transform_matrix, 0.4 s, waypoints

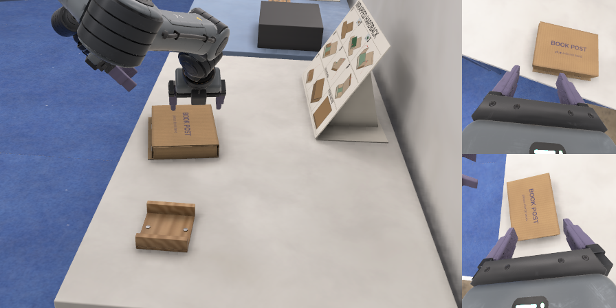R 365 -209 999, 17 59 -79, 96 -27 0, 94. L 268 28 975, 64 -18 -74, -27 -96 0, 75. Base. Camera -35 -1338 1577, 34 79 -51, 92 -38 4
right matrix: 0.211 0.963 0.168 0.365 0.760 -0.269 0.591 -0.209 0.614 0.003 -0.789 0.999; gripper: 0.094
left matrix: 0.717 -0.270 0.643 0.268 -0.200 -0.963 -0.182 0.028 0.668 0.002 -0.744 0.975; gripper: 0.075
base: 0.000 0.000 0.000

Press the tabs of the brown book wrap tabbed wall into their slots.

done
